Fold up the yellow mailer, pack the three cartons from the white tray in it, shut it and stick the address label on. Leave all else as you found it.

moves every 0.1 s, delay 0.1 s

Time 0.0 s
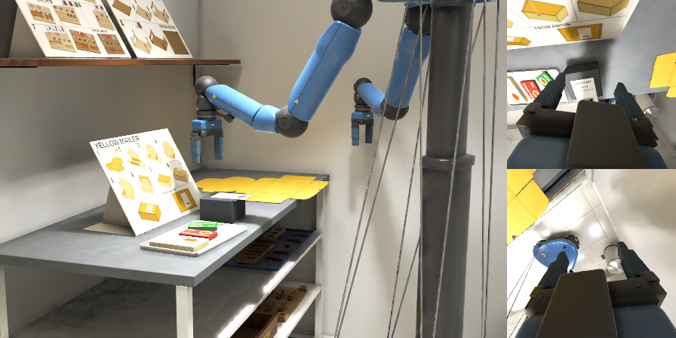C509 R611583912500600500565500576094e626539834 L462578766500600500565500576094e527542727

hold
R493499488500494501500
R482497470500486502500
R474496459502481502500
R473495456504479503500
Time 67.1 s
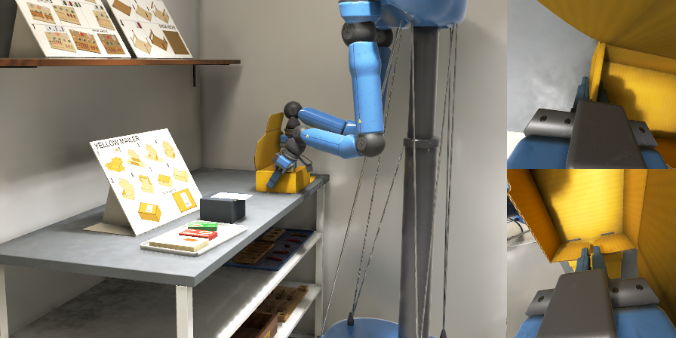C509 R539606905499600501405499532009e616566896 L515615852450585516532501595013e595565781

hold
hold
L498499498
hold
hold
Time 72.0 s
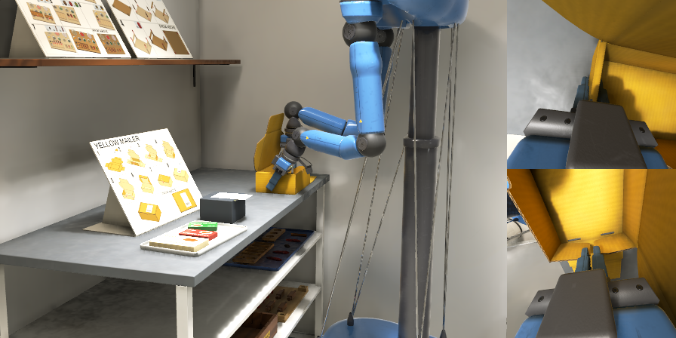C509 R539606905498600501405498531009e616566896 L514617851450585517532500595013e595565782

hold
L498516499
L498511499
L498507499
L498502499500500501510
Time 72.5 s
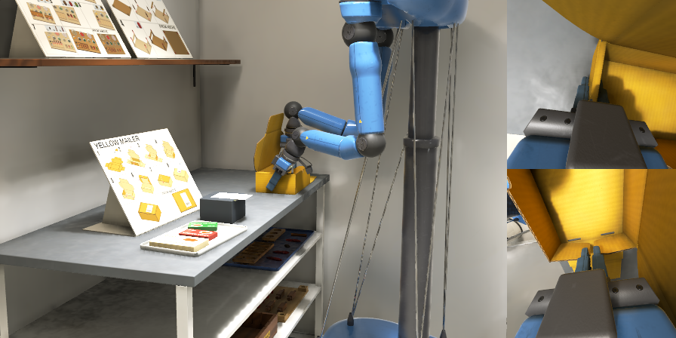C509 R539606905499600501405499531009e616566896 L514617851450585517532500595013e595565782

L498498500500500501506
L498495500
L498495501
L499498500501500501491
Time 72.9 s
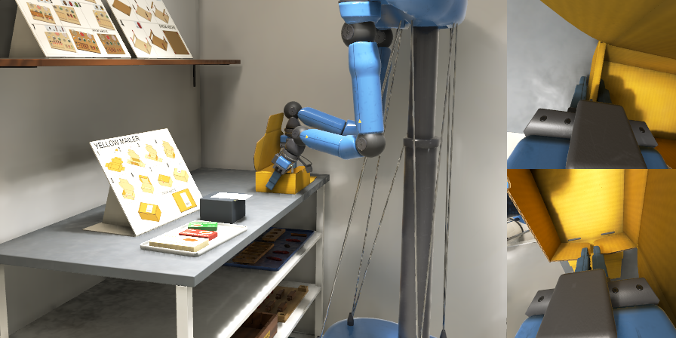C509 R539606905499600501405499532009e616566896 L514616851450585516532500595019e596565782

L499499500
L499498500
hold
hold
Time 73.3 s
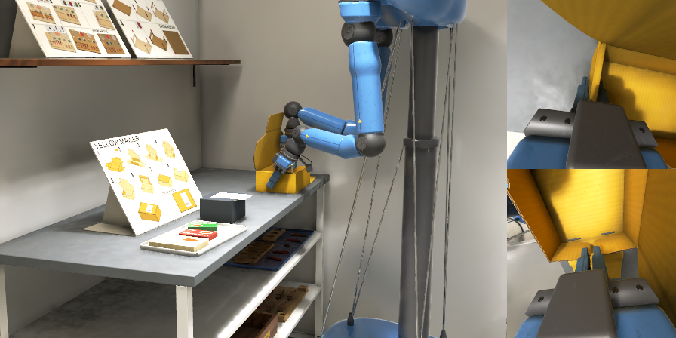C509 R539606905499600501405499532009e616566896 L514615851450585516531501595013e596565781

hold
L498505499
L499510499
L499513500
L499517499
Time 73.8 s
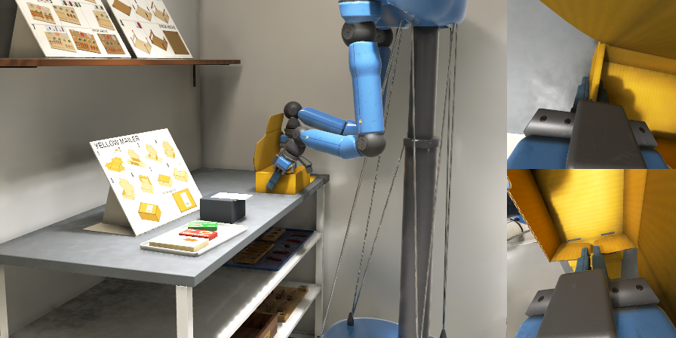C509 R539606905499600501405499532009e616566896 L514616851449585517532500595013e596565781

L499517499
hold
hold
hold
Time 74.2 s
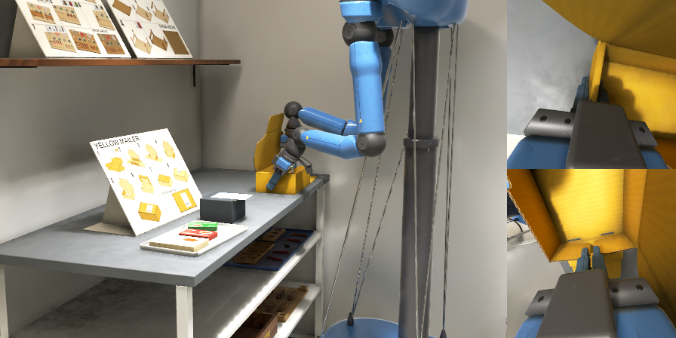C509 R539606905499600501405499531009e616566896 L514617851450585517532500595014e596565781

hold
L498518499
L498520500
L498520499
L498520500
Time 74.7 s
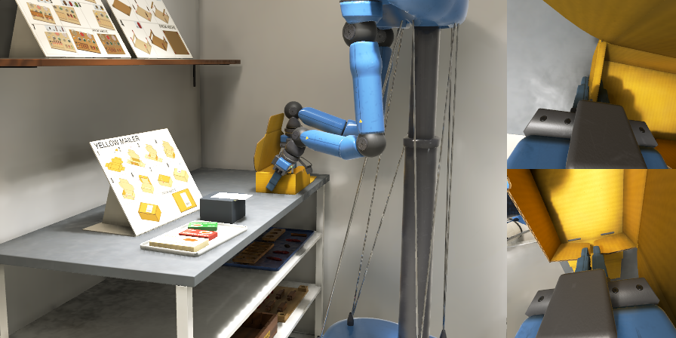C509 R539606905498600501405498531009e616566896 L514617851451585517532499595014e595565782

hold
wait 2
L498514500
L498510500
L498506500
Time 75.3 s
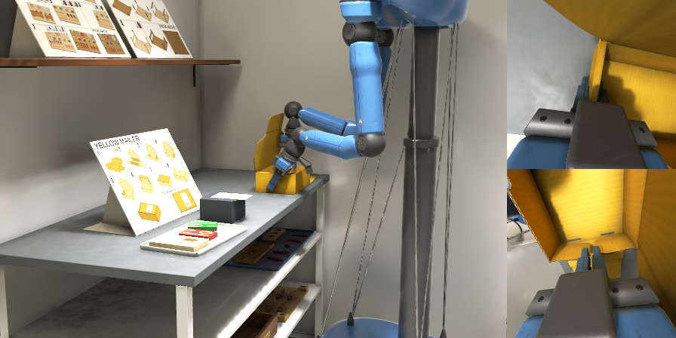C509 R539606905499600501405498531009e616566896 L515617851451586517532499595013e595565782

L498501500500500502506
L498497501
L498494501
L498494501
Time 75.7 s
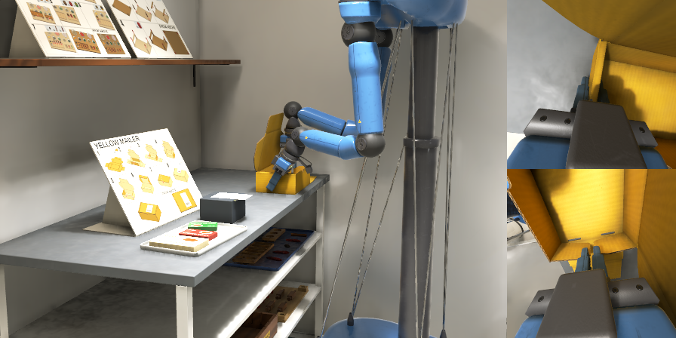C509 R539606905499600501405499532009e616566896 L515617851452586516532500595014e595565782

hold
hold
hold
L498500500500501500480
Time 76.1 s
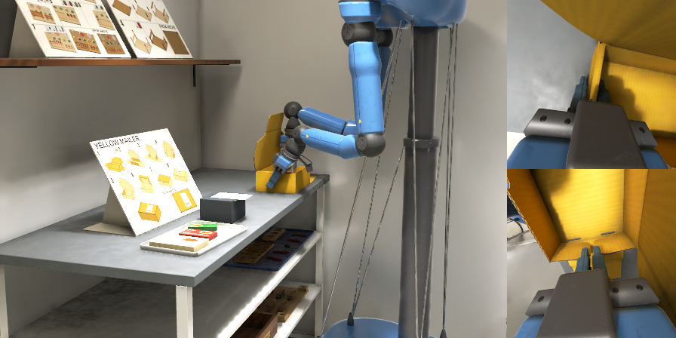C509 R539606905499600501405499532009e616566896 L514615851450585517532500595020e596565781

hold
L498500500
L498500500
hold
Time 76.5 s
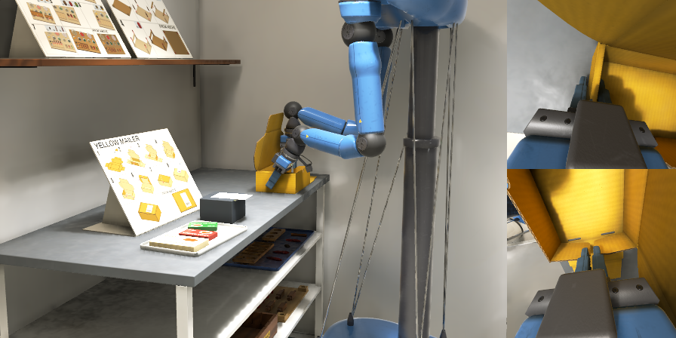C509 R539606905499600501405499532009e616566896 L514615851450585517532500595020e596565781

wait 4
L499500500501500500509
hold
L499502500
L499505500
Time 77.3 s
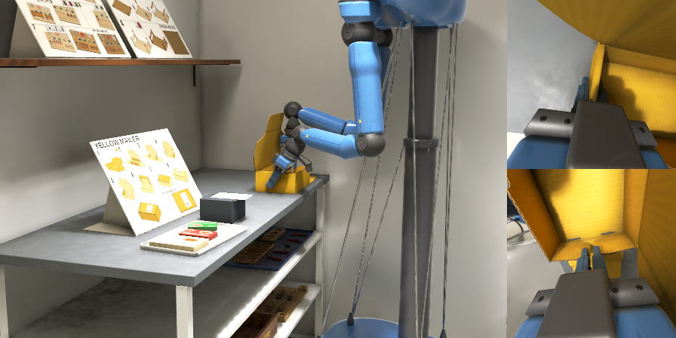C509 R539606905499600501405499532009e616566896 L514615851450585516532501595013e596565781

L499509500
L499511500
L499515500
L500518500
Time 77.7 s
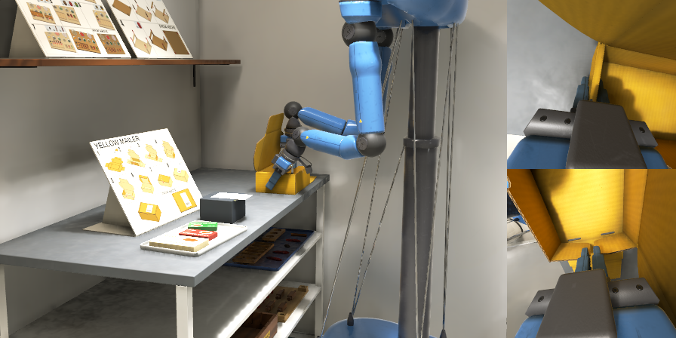C509 R539606905499600501405499532009e616566896 L514616851449584517532500595014e596565781

L499519500
hold
hold
hold
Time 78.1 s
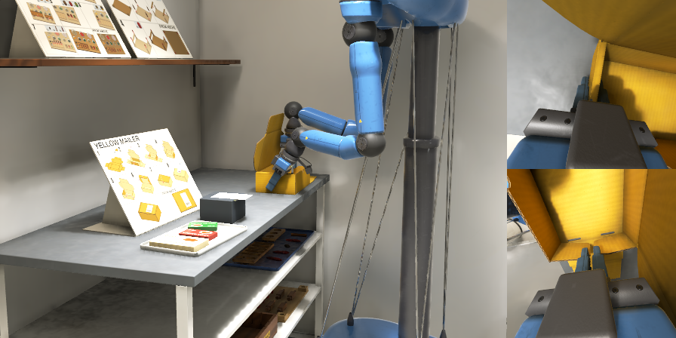C509 R539606905498600501405498532009e616566896 L514617851451586517532500595014e595565782

hold
hold
hold
hold
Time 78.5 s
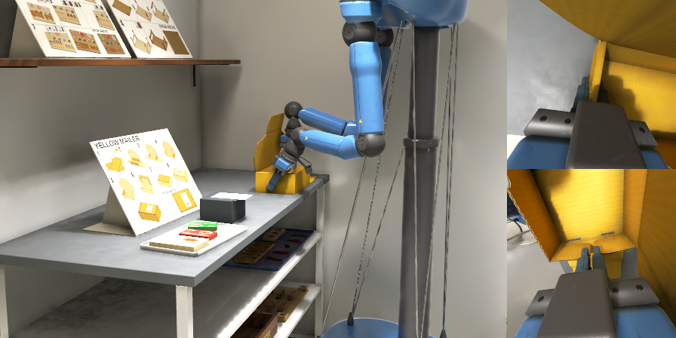C509 R539606905498600501405498532009e616566896 L514618851451586517532499595014e595565782

L498517501
L498519501
L498520501
L498520501
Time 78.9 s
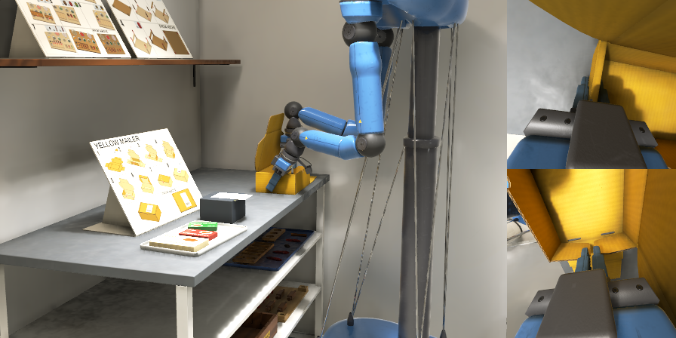C509 R539606905498600501405498532009e616566896 L514618851452586516532500595014e595565782

hold
hold
hold
hold
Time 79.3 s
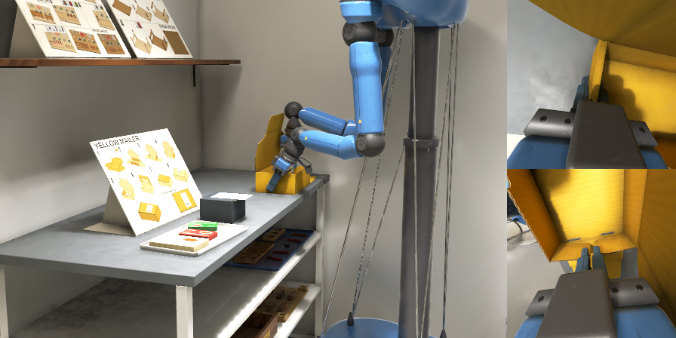C509 R539606905498600501405498532009e616566896 L515618851452586516532500595014e595565783

hold
R501501500 L497513501501501504490
R501492500499500499500 L497507501
R500484501499500503500 L497500500501500504500
R500481500500500505500 L497495500
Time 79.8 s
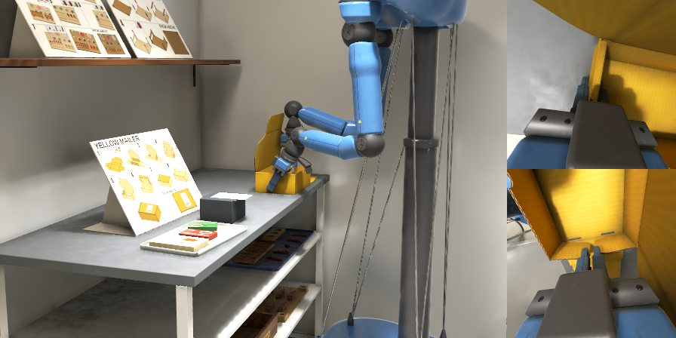C509 R539605905499600500405499532010e616566896 L515618851453587516533500594014e595565782

R500488499500500504500 L499495500
R500496497 L500497498
R495500486 L496499486500500500500
R490500473 L491500473
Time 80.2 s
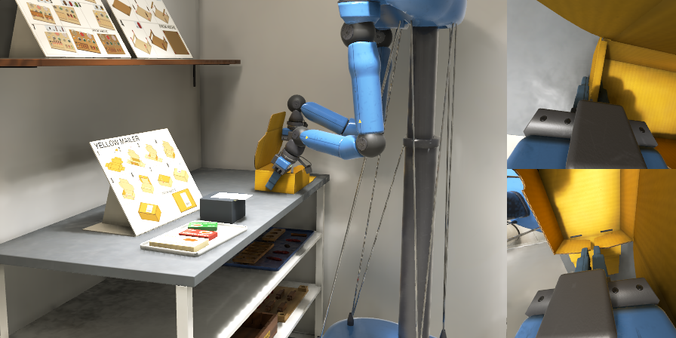C509 R539599905494600500405494532010e618566895 L514616851450585517532500595013e596565781

R489500471 L489500471
R492500475 L491500475
R496500486 L495500486
R499501496 L499500496
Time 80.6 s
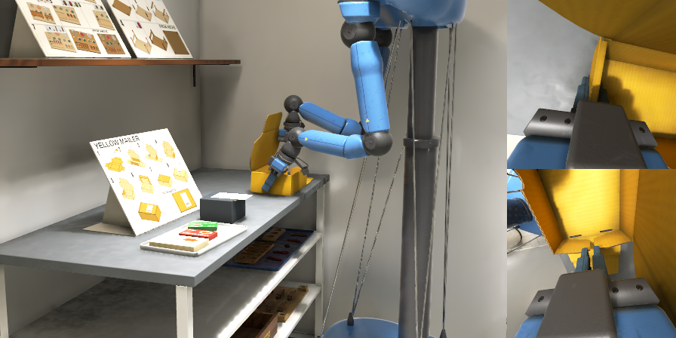C509 R535599893494600500405494531010e614566895 L510616839450585517532500595013e602564780

R500501500500500500500
L501500501
hold
hold
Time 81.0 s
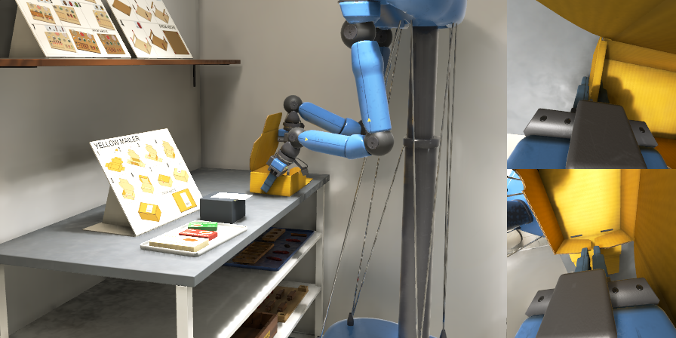C509 R535599892494600501405494532010e614566895 L509616838450585517532500595013e602564780

R501500499 L501500499
R502500499
L501500499
hold
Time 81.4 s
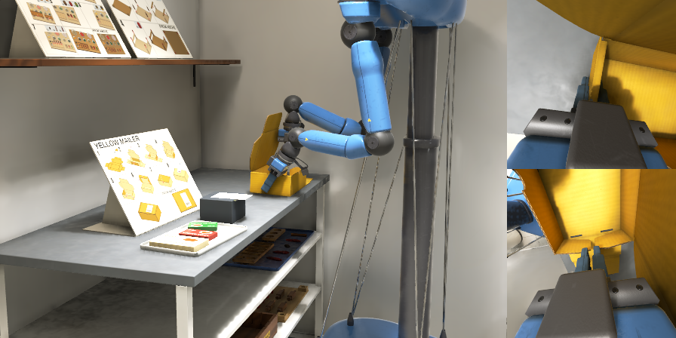C509 R535599892494600501405494531010e614566895 L509616838450585517532500595013e603564780

hold
R500497499498507503490 L500505500
R501494498497514505500 L501509500
R502493497496517506500 L501506500
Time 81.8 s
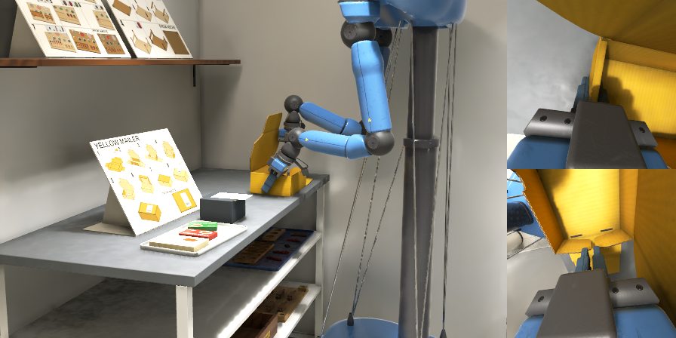C509 R535599892492600500407493536010e615566895 L510617838450585517532500595013e603564780

R501493496496517506500
R500493496496516506500
R499493496496516506500
R498494497496516505500
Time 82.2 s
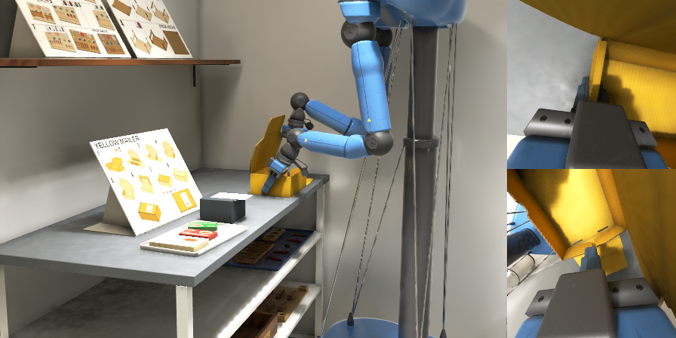C509 R535595890482598497420487559000e620566895 L510617838451586517533500594013e602564781

R497495497497516505500
R496495497497516506500
R495496498496516506500
R494497498496516506500
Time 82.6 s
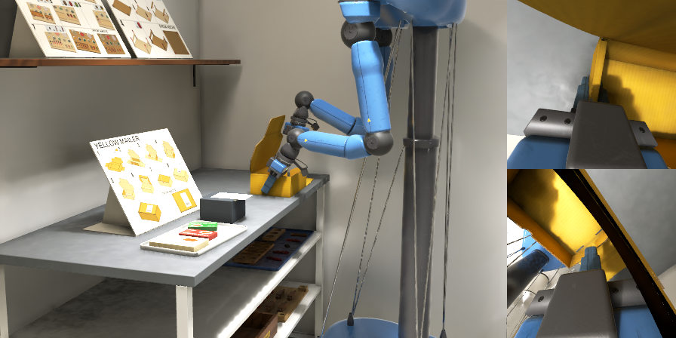C509 R534593889475597498436485575000e624566895 L510617838451586517533500594013e602564781

R493498498496516506500
R493499498496516506500
R492499498497516506500
R492499498497516506500
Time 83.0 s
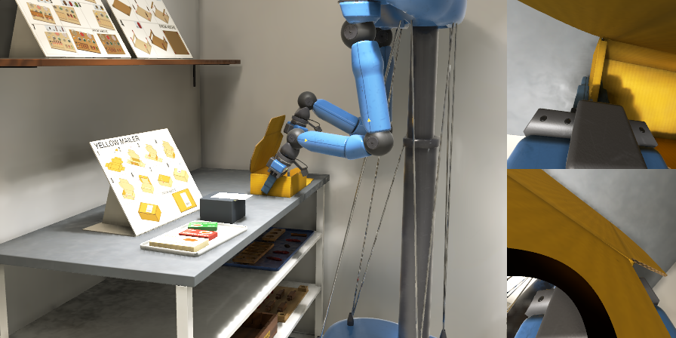C509 R531592888464593500461486591000e626566896 L510617838451586517533500594013e602564781

R492499498496516506500
R492499498496516506500
R492499498496516506500
R492499498496516506500
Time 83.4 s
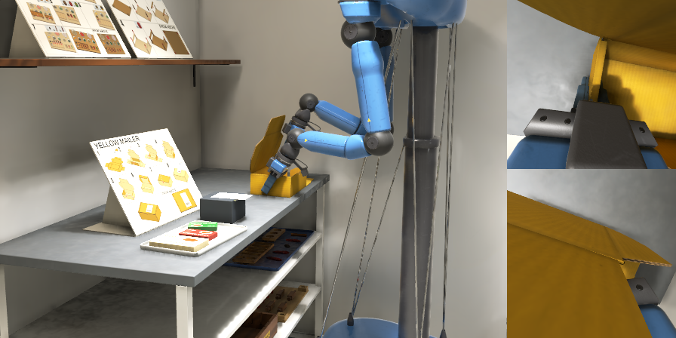C509 R528591887456590505486488598000e627566896 L510617838451586517533500594013e602564781

R492499499497516506500
R491499499497516506500
R491499498496516506500
R491499498496516506500
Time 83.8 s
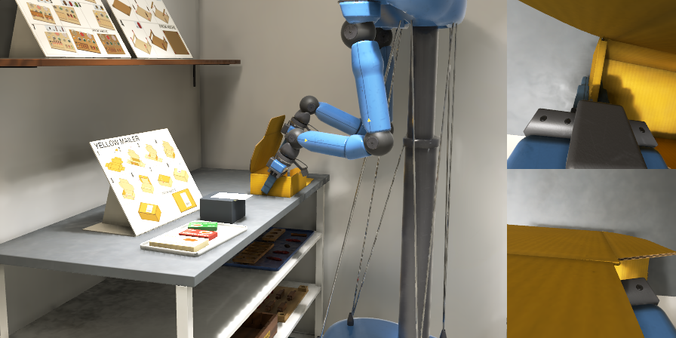C509 R524591886450586512512494599000e627566897 L510617838451586517533500594013e602564781

R492499498497515505500
R495500498498509503500
hold
hold
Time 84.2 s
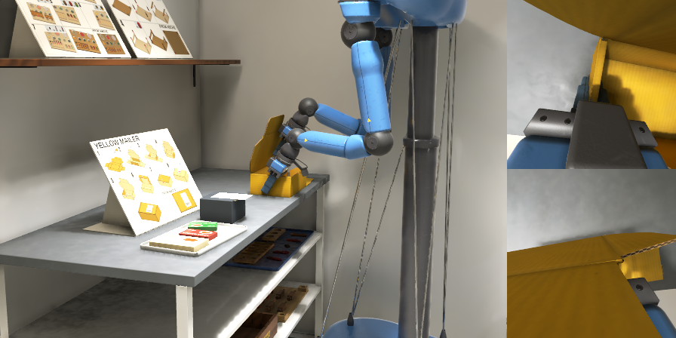C509 R521591885447583518532500595000e625566896 L510617838452586517533500595013e602564781

hold
hold
R489497504499500498500
R478496508498500494500
R475498509497500490500
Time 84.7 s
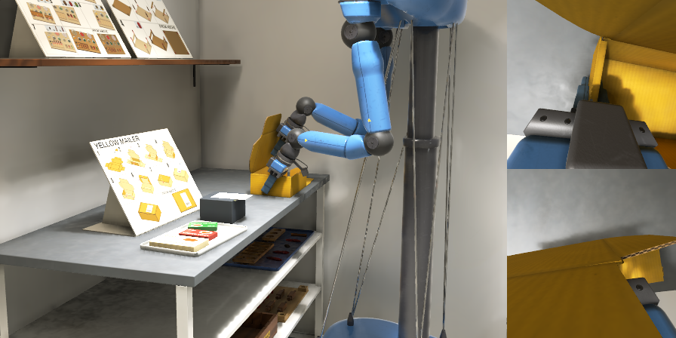C509 R518590887449584517533500595000e623566896 L510617838451586517532500595013e602564781

R476501508496500488500
R478506507496500488500
R481509506497500490500
R489506504498500494500
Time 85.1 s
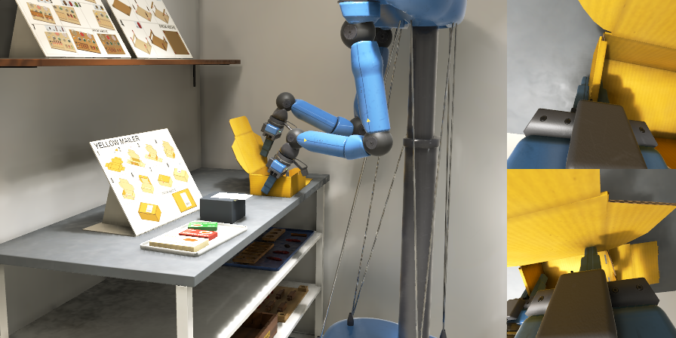C509 R508592890465593512533500595000e605565893 L510618838452587516531500595013e602564781

hold
hold
R502499500500500502500
R510495498502500507500
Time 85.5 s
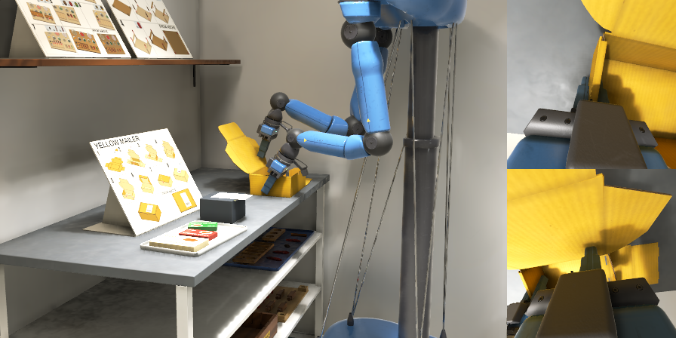C509 R506593890468594511532500595000e600564893 L510618838452587516531500595013e602564781

R520492496504501511500
R534496501503500508500
R544503510501500502500
R544507519499500497500
